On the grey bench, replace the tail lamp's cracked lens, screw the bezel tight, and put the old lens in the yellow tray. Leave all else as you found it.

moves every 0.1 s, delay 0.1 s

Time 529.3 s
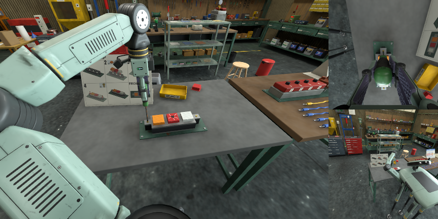C539 R484567362501600500484500599031e434534291 E493540

hold
R500504500
hold
R500502501
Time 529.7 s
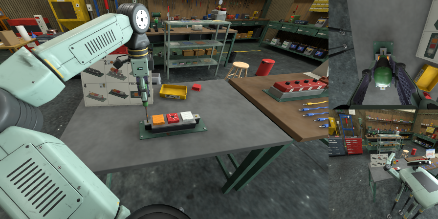C539 R483567362501600500483500599031e434534291 E493540

R500498501499500500500
R500496501499513500500
R500497501500536501500
R500499501500554501500
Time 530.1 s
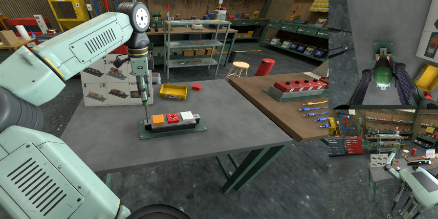C539 R483566362501600499489501599031e434534292 E493540

R500500501500559500500
R501500501499560500500e500510508
R501500501500560500500e501503504
R501500500500561500500e501500501
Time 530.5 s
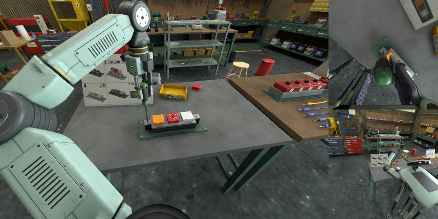C539 R483566363500600499565501576031e433540296 E493540

R501501500500560500500e500502502
R501502500500547500500e501497499
R501504500500524500500
R499504500500494500500
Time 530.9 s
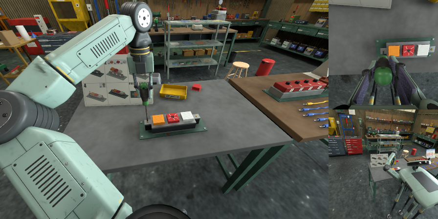C539 R484567363499600499600501502031e434540297 E493540

R499504501500464500500
R499503501500446500500e501488491
R499503500500439500500
R499503499500439501500e503485488
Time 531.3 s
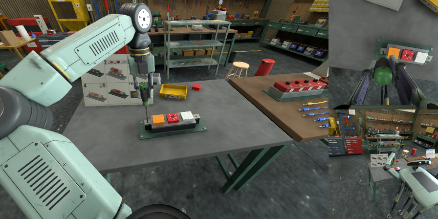C539 R484567363500600499591500542031e434537295 E493540

R499503499500438500500e501492493
R499503499500438500500e499499497
R499503500499438500500e500497497
R499503500499451500500
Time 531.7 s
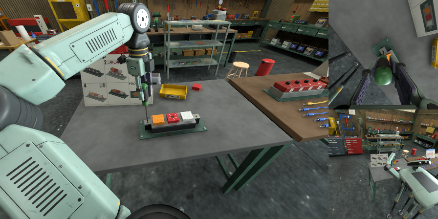C539 R484567362501600500527500596031e434533291 E493540

R500503500499474500500
hold
hold
hold
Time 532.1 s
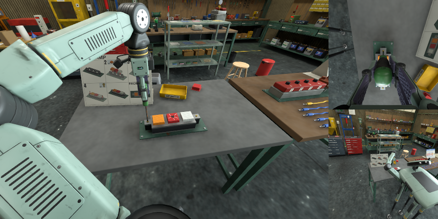C539 R484567362501600500483500599031e435530290 E493540

R499500500500500500500
R499497500500504500500
R500496500500524500500e497511508
R500497500500546501500
